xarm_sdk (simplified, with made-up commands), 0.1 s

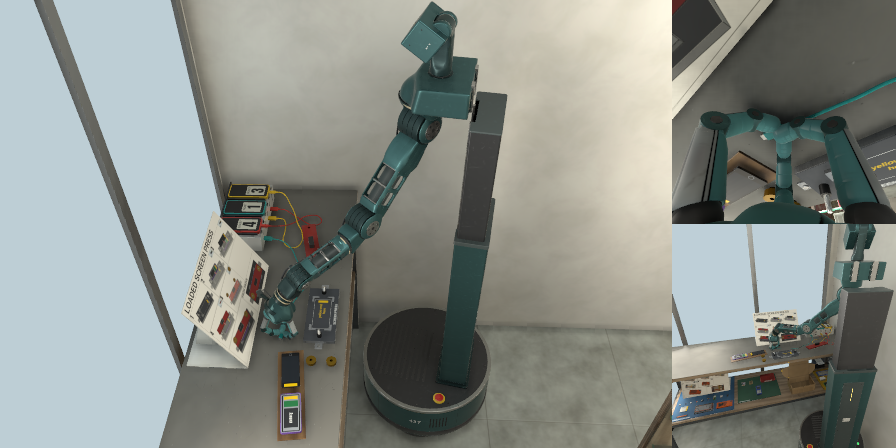R 421 446 -2, 1 6 -100, -85 -53 -4, 6, tips 0 -14 137, -3 -2 130, -14 8 137. Base. Camera -140 1567 1646, 22 -69 -69, -96 -26 -5
arm.set_servo_cartesian([420.5, 445.6, -1.6, -178.0, 2.5, -58.1])
arm.set_gripper_position(35)
arm.move_thumb(0.0, -14.1, 137.0)
arm.move_index(-2.8, -1.6, 130.1)
arm.move_middle(-14.4, 8.3, 136.9)
base.move(0.0, 0.0, 0.0)

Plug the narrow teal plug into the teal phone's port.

arm.set_servo_cartesian([420.5, 446.4, -5.7, -178.3, 2.4, -58.1])
arm.set_gripper_position(0)
arm.move_thumb(0.0, -4.1, 130.0)
arm.move_index(-8.8, -4.6, 127.1)
arm.move_middle(-1.4, 1.3, 126.9)
base.move(0.1, 0.0, 0.0)
